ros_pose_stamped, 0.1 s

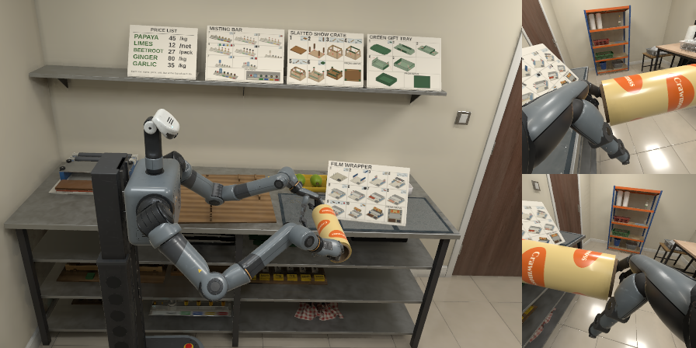R 724 -122 163, 16 50 -85, 99 -12 12, 67, tips 17 -13 122, 28 98 126, 6 44 75, -13 40 67. L 719 166 163, 14 -51 -85, -99 -11 -9, 73, tips 17 13 122, 29 -107 123, 6 -44 75, -13 -40 67. Base. Camera 307 -1421 1131, 9 90 -43, 100 -7 6
right_pose: {position: {x: 0.7237, y: -0.1217, z: 0.1632}, orientation: {x: -0.708, y: -0.650, z: -0.239, w: 0.135}}
right_gripper: {position: 0.0672}
right_thumb: {thumb_x: 0.0167, thumb_y: -0.0128, thumb_z: 0.1219}
right_index: {index_x: 0.0282, index_y: 0.0979, index_z: 0.1255}
right_middle: {middle_x: 0.0056, middle_y: 0.0439, middle_z: 0.0753}
right_ring: {ring_x: -0.0131, ring_y: 0.0404, ring_z: 0.0667}
left_pose: {position: {x: 0.7190, y: 0.1655, z: 0.1635}, orientation: {x: 0.709, y: -0.650, z: 0.232, w: 0.146}}
left_gripper: {position: 0.0726}
left_thumb: {thumb_x: 0.0172, thumb_y: 0.0134, thumb_z: 0.1217}
left_index: {index_x: 0.0292, index_y: -0.1072, index_z: 0.1229}
left_middle: {middle_x: 0.0056, middle_y: -0.0441, middle_z: 0.0754}
left_ring: {ring_x: -0.0131, ring_y: -0.0400, ring_z: 0.0666}
base: {forward: 0.0000, left: 0.0000, turn_left: 0.000}

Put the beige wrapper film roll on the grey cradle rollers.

right_pose: {position: {x: 0.7231, y: -0.1196, z: 0.1666}, orientation: {x: -0.704, y: -0.655, z: -0.241, w: 0.131}}
right_gripper: {position: 0.0677}
right_thumb: {thumb_x: 0.0167, thumb_y: -0.0122, thumb_z: 0.1217}
right_index: {index_x: 0.0282, index_y: 0.0979, index_z: 0.1245}
right_middle: {middle_x: 0.0056, middle_y: 0.0439, middle_z: 0.0752}
right_ring: {ring_x: -0.0130, ring_y: 0.0406, ring_z: 0.0666}
left_pose: {position: {x: 0.7182, y: 0.1632, z: 0.1660}, orientation: {x: 0.706, y: -0.654, z: 0.233, w: 0.141}}
left_gripper: {position: 0.0730}
left_thumb: {thumb_x: 0.0173, thumb_y: 0.0134, thumb_z: 0.1219}
left_index: {index_x: 0.0302, index_y: -0.1117, index_z: 0.1207}
left_middle: {middle_x: 0.0056, middle_y: -0.0441, middle_z: 0.0753}
left_ring: {ring_x: -0.0132, ring_y: -0.0400, ring_z: 0.0667}
base: {forward: -0.0089, left: 0.0000, turn_left: 0.000}
